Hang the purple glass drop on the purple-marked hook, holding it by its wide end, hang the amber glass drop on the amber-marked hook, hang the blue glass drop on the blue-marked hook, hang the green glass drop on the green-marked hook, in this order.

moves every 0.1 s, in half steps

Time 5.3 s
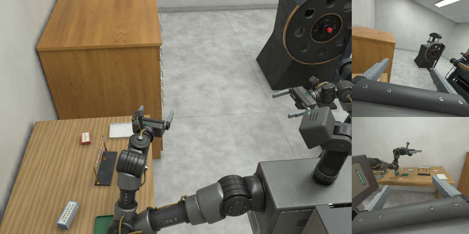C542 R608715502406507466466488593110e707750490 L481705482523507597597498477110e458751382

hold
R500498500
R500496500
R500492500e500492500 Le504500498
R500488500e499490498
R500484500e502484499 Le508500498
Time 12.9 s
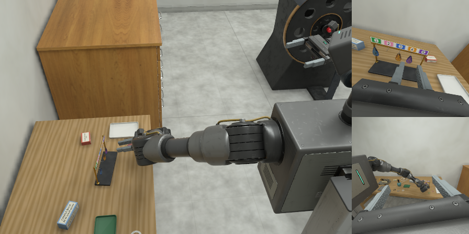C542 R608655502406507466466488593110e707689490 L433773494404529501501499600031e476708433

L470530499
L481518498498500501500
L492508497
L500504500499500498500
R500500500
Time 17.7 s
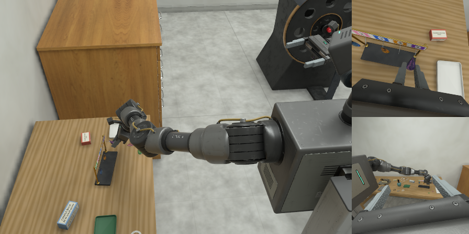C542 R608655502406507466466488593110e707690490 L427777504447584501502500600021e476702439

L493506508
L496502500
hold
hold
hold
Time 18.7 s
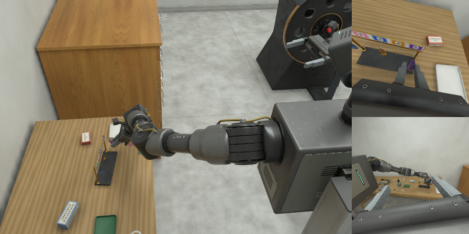C542 R608655502406507466466488593110e707690490 L426778504433574501502501600021e477704439

hold
hold
hold
L499500498
L497502499
L496502500500502500500
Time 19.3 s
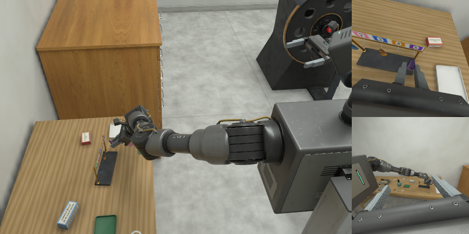C542 R608655502406507466466488593110e707690490 L425778504432573501502501600021e477705439

L496504502
hold
L497504499
hold
L497504499
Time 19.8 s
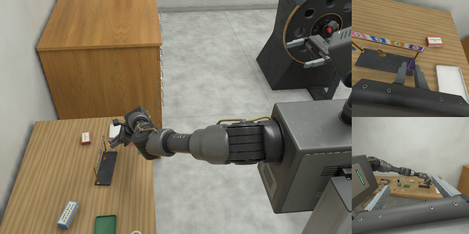C542 R608655502406507466466488593110e707690490 L425779504432573501503501600021e477705439

hold
hold
hold
L497502499501500511500
L493504499501500524500
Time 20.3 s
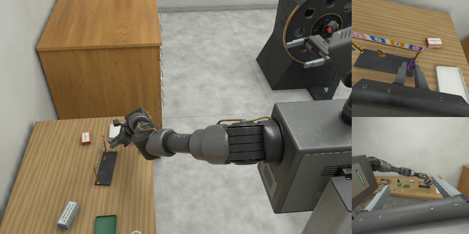C542 R608655502406507466466488593110e707690490 L424779504428570501503501600021e478705439

L489506501500500536500
L489506501500500540500
L489504501501500542500
L488504499501500542500
L488502499501500542500
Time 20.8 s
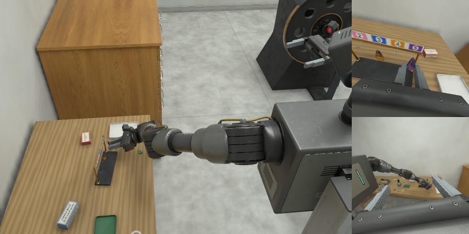C542 R608655502406507466466488593110e707689490 L421781504409542501502501600021e484709443

L490502498500500540500
L491502500501500538500
L496498500502500526500e627554553
L502496499502500513500e594534536
L502498499500500504511e541512515
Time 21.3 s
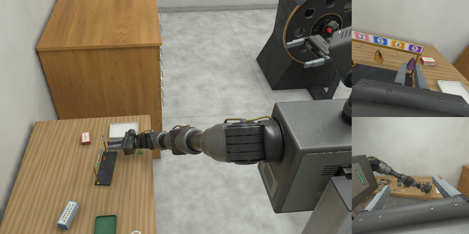C542 R608655502406507466466488593110e707689490 L420780504402521502502501600021e507719454

L499498498e509504504
Le503500501
hold
hold
hold
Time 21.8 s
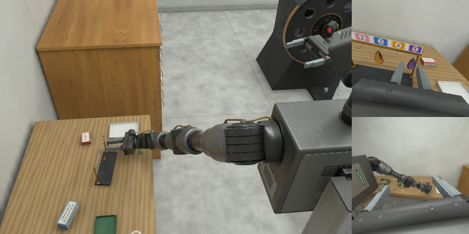C542 R608655502406507466466488593110e707690490 L420780504402520502502501600032e508719454

hold
hold
L507502501e450490476
L518498500e419482460
L522494495e424480460
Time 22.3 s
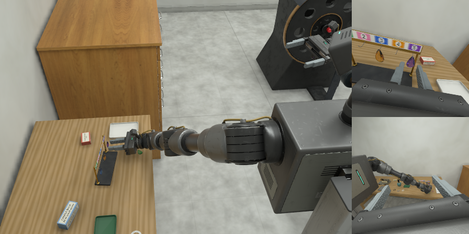C542 R608655502406507466466488593110e707690490 L422780504402520502502501600032e500718451

L530494485501500497500e432480458
L537492470500500496500
L526492445500500491500
L505494421501500488500
L493494414500500487500
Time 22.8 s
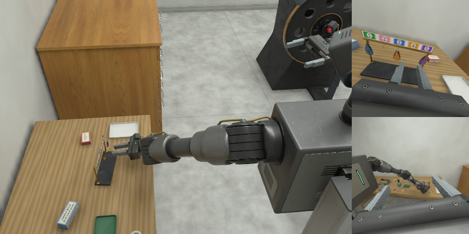C542 R608655502406507466466488593110e707690490 L428779495403526502502501600032e481712436

L490496427501500488500
L489498452501500493500
L487502475
L492502493
hold
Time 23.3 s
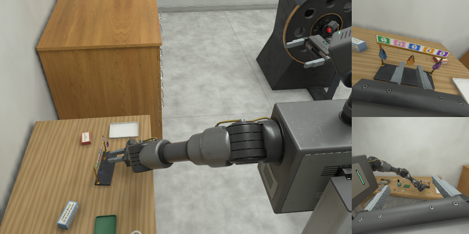C542 R608655502406507466466488593110e707690490 L425779484405531503503500600032e473709426

hold
hold
hold
hold
L491502500
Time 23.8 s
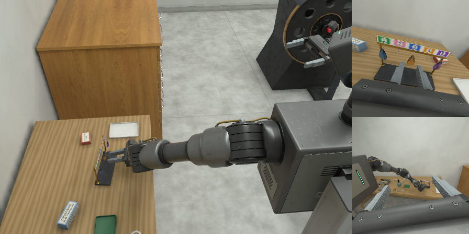C542 R608655502406507466466488593110e707690490 L425779484405531502503500600032e473709426

L482504500
L475506499
L477506498
L479506499
L484504499
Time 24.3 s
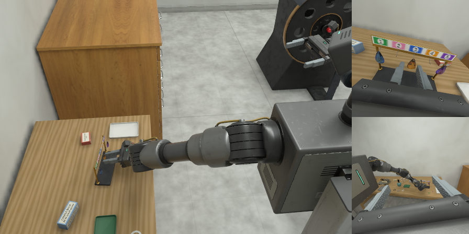C542 R608655502406507466466488593110e707690490 L419780484405531502502500600032e474709426

L489504501
hold
L500500500
hold
L500498500500498500495
hold
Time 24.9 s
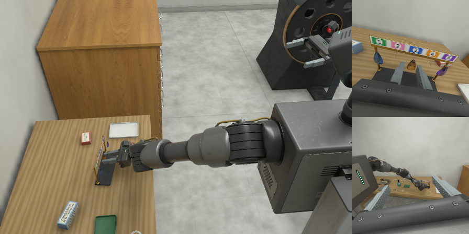C542 R608655502406507466466488593110e707690490 L418780484405531502502500600032e474710427

L502500499500500500500
L502500499500500500495
L499500498500500500495
L500500500500500500495
L500500500500500500495
hold
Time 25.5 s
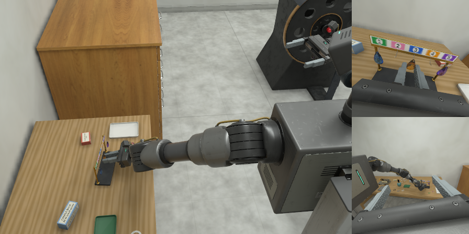C542 R608655502406507466466488593110e707690490 L418780484405531502502500600021e474710427

L500500500500500500495
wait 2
L502500499503500492500
L504500500505500484500
L507500501507500479500
L507500501508500476500
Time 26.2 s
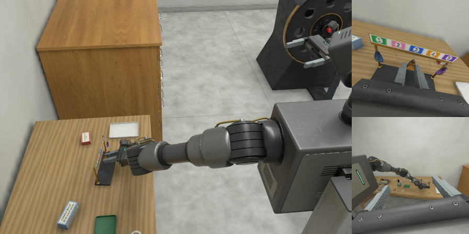C542 R608655502406507466466488593110e707690490 L419780484409541503502496600021e472709423

L509500500505500470500
L511500499502500463500
L511498499498500461500
L512498501498500461500
L510496502500500460500
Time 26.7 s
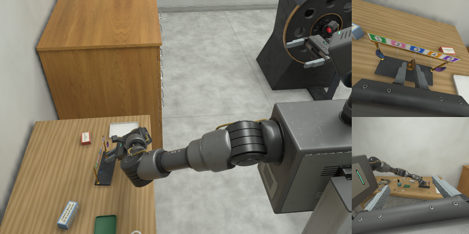C542 R608655502406507466466488593110e707690490 L422780484423564503500496600021e470710415

L512494501500500460500
L511494499500500460500
L511492499499500462500e514514515
L511492499499498467500
L513490500498498474500
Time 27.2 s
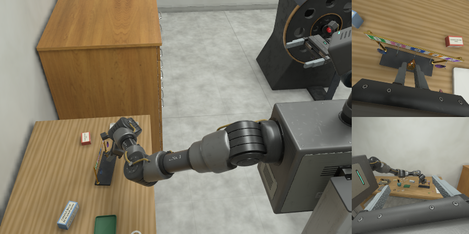C542 R608655502406507466466488593110e707690490 L425778484450587503499496600021e473714416

L515484508499500485500
L518480518
L513486540
L505494555
L497504547
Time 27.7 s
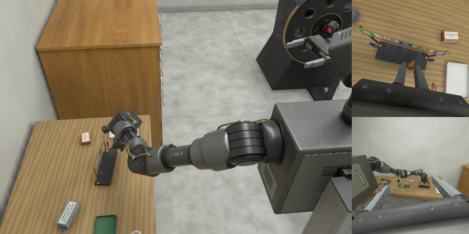C542 R608655502406507466466488593110e707690490 L427776492454589502499496600021e475713424

L491508527
L493508508
hold
hold
hold
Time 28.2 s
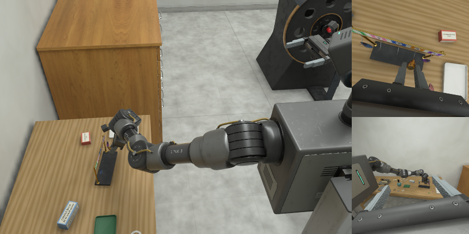C542 R608655502406507466466488593110e707690490 L426777494454589503499496600021e475711427

L500500500
hold
hold
L499500498500500504500
L500502500501498506500
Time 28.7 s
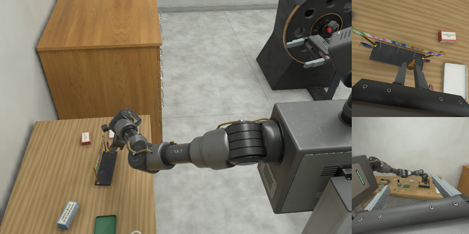C542 R608655502406507466466488593110e707690490 L426777494452588503499496600021e475711427

L498504501
L496504502
L496504500
hold
L497504499
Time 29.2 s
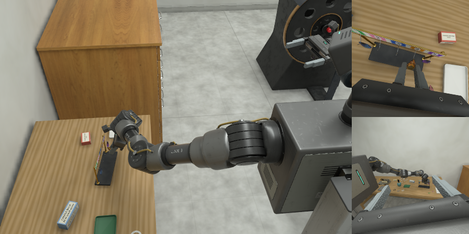C542 R608655502406507466466488593110e707690490 L426778494451587503498496600021e475711427

L496504500
hold
hold
hold
L502496499
L506494499
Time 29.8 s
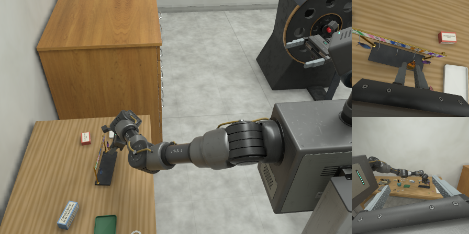C542 R608655502406507466466488593110e707690490 L425778494451587503498496600021e475711427

L506494499501500497500
L504496500502498495500
L500498500502498495500
hold
hold
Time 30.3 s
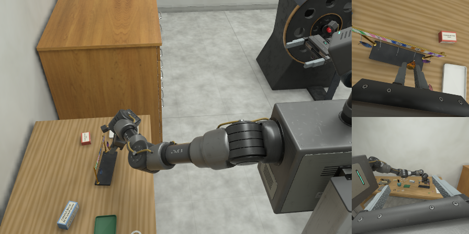C542 R608655502406507466466488593110e707690490 L426777494454589503497495600021e475711427

hold
L500500500
L500502500
L497504499
L496504500
L496504500
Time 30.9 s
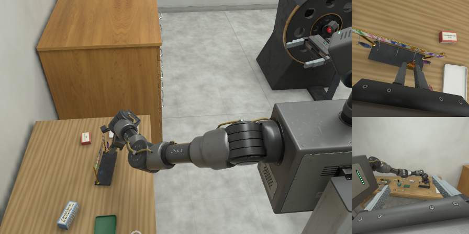C542 R608655502406507466466488593110e707690490 L425778494454589503497495600021e475711427

hold
L497502499
L497504499
hold
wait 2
L498502501501500502500
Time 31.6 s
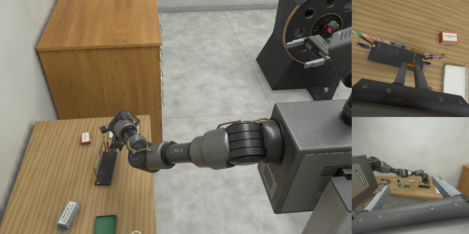C542 R608655502406507466466488593110e707690490 L425779494454589503497495600021e475711427

L496504500500500504500
L491506500500500518500
L488506499500500531500
L490506498501500542500
L491504500501500542500
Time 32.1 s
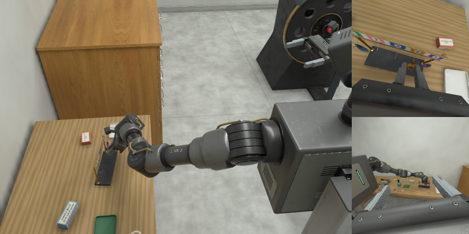C542 R608655502406507466466488593110e707690490 L422780494438579503498494600021e475712424

L491504500501500542500
L489502501501500542500
L489502501501500542500
L489500501502500539500
L493500499502500526500
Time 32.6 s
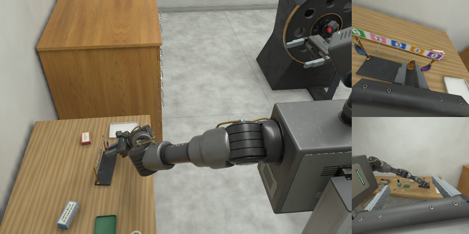C542 R608655502406507466466488593110e707690490 L420781494415552503500493600021e475711427

L497500499501502511511
hold
hold
hold
hold
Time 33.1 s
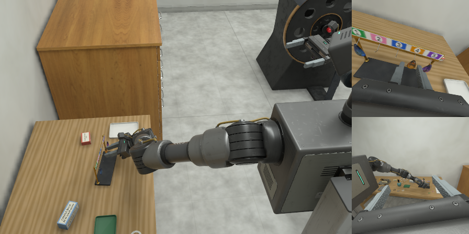C542 R608655502406507466466488593110e707690490 L419781494412548504501492600032e475711428

hold
L513492500
L527486495
L537480484499500503500
L536482469496500506500
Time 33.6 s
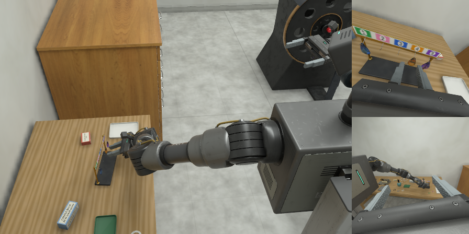C542 R608655502406507466466488593110e707690490 L424779493412548504501493600032e474711425

L522488442495500512500
L506500419495500516500
L495504402494500519500
L494506403494500519500
L494504413494500519500
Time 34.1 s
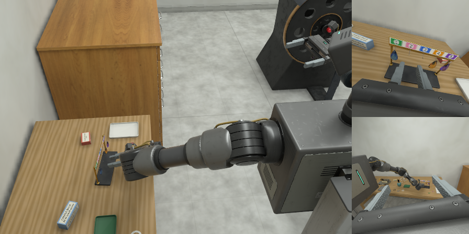C542 R608655502406507466466488593110e707690490 L426778474407536503502497600032e467706415

L495504431496500515500
L492502457497498508500
L489502479497498504500
L492502493
L496502497
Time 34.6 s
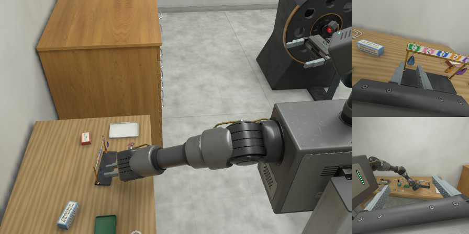C542 R608655502406507466466488593110e707690490 L424778464404529502502500600032e465704413

hold
hold
L493502499
L484506499
L478508500
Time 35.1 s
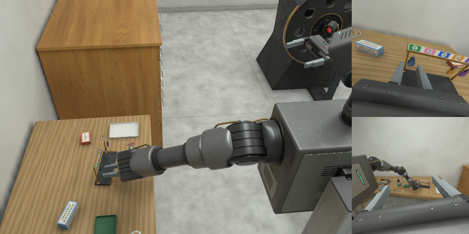C542 R608655502406507466466488593110e707690490 L422779464404529502502500600032e466704413

L476508501
L479506502
L482504500
hold
hold
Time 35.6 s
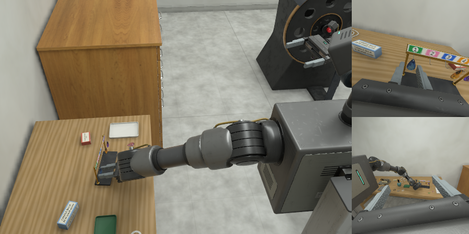C542 R608655502406507466466488593110e707690490 L418781464404530502502500600032e466705413

hold
L500498500501500502495
hold
L500500500
L499500498500500500495
hold
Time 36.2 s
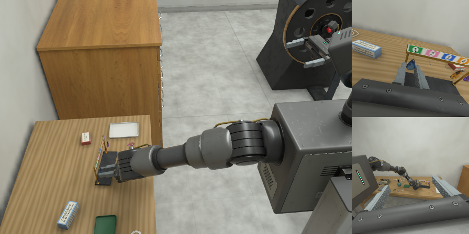C542 R608655502406507466466488593110e707690490 L418781464404529502502500600022e466705413

L500500500500500500495
hold
L500500500500500500495
hold
hold
L504502500502500486500
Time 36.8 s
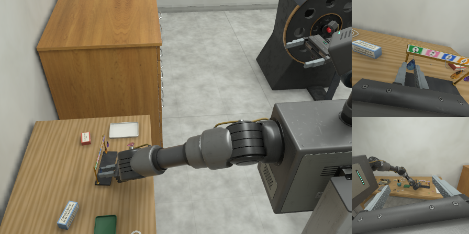C542 R608655502406507466466488593110e707690490 L418781464404529502502500600021e466705413

L509502500505500470500
L513502500504500460500
L512502501502500459500
L512500501500500460500
L513498503500500460500
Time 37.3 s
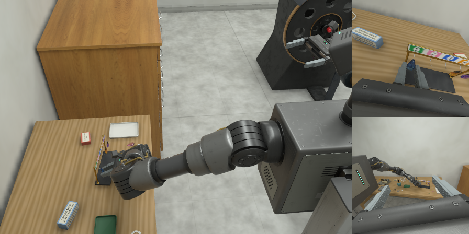C542 R608655502406507466466488593110e707690490 L421781464419559502501497600021e465706399

L513498503500500460500
L510496502500500460500e529542478
L510494502498500461500e531544495
L512494501500500464500
L512492501500498469500
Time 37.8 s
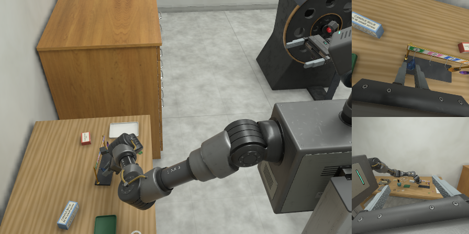C542 R608655502406507466466488593110e707690490 L423779464443582503501497600021e471715395

L512490501499498476500
L515484508499500485500
L517480521
L515484553
L506492580
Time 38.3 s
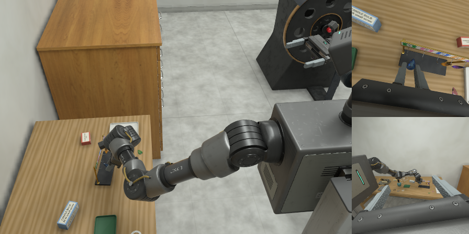C542 R608655502406507466466488593110e707689490 L427776470451587502500498600021e474719403

L502498589
L498502577
L496506549
L492508524
L492506506
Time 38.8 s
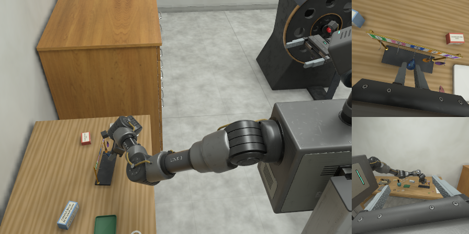C542 R608655502406507466466488593110e707689490 L426777484451587502500498600021e475715417

hold
hold
hold
hold
hold
L500500500500498504500
